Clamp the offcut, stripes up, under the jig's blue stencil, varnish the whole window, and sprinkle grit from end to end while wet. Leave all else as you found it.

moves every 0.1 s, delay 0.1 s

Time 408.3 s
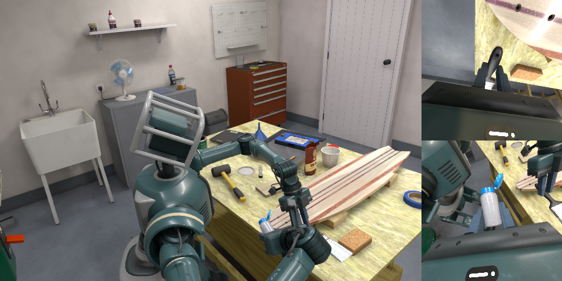C523 R529640411471554579594500534032e488634325 L569671448523591466583499556021e531626536

hold
hold
L500506500
L500514500
L500522500
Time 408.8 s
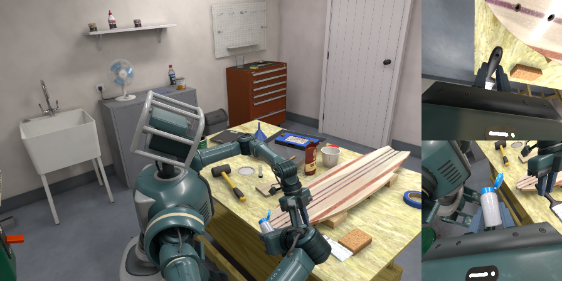C523 R529640411471554579594500534032e488634325 L569673448523591466583500556021e531627537

L500526500
L499528500
L499528500
L500523499
L500516499
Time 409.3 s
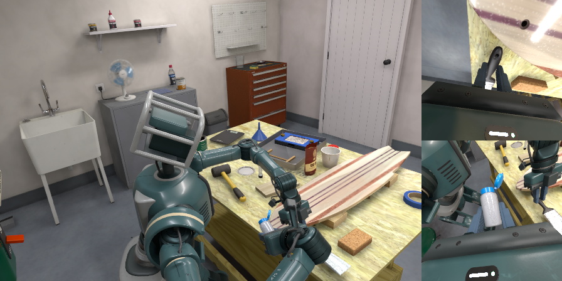C523 R529640411471554579594500534032e488634325 L569686448523591466583500556021e532633537

L500509500
L500502501500500499500
hold
hold
L500500499
